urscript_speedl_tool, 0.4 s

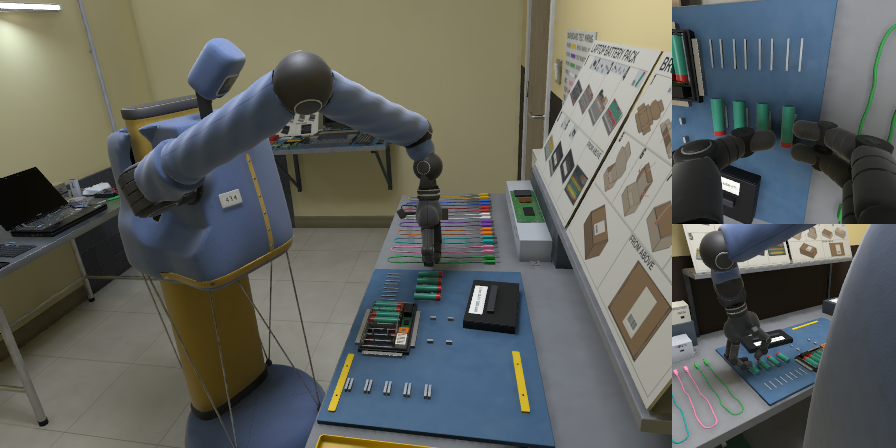R 195 604 1185, -4 98 -21, 25 21 95, 17, tips 0 -21 159, 15 19 160, -15 19 160. Base. Camera 1454, -4 36 93, 99 10 0

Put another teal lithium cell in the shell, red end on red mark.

speedl(in_tool([0.002, 0.016, 0.053, 0.00, 0.00, 0.00]), a=5)
rq_move(226)
set_thumb([0.000, 0.000, 0.000])
set_index([0.000, 0.000, 0.000])
set_middle([0.000, 0.000, 0.000])
set_base([0.000, 0.000, 0.000])
